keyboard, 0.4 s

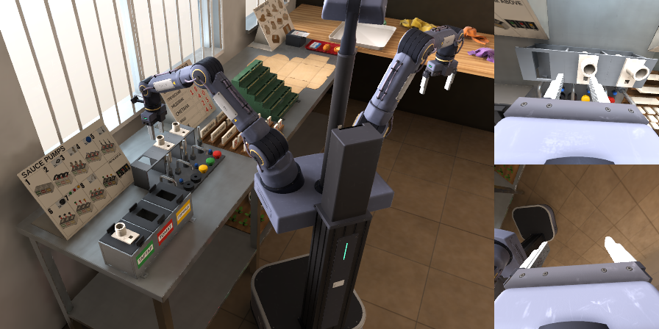R 773 855 1596, 0 100 0, 95 0 30, 110. L -381 1040 1537, 0 100 0, 46 0 89, 50. Base. Camera 1232, 0 62 79, 100 0 0

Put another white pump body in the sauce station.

L> d2 f10 w22
